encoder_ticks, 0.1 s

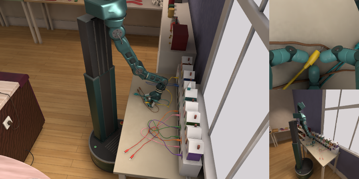R joints -53 19 41 -24 -88 -94, 225 186 8, -51 -22 -83, -72 63 28, 20, tips 0 -19 136, 17 10 136, -14 8 135. Torso joints 826. Base. Camera 939 -867 1309, -47 57 -67, 77 64 2
1444,2263,2518,1777,1052,980,20,0,-19,136,17,10,136,-14,8,135,826,0,0,2048

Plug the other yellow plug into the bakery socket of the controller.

1446,2280,2484,1775,1065,986,24,0,-19,136,16,10,136,-20,12,138,826,0,0,2048
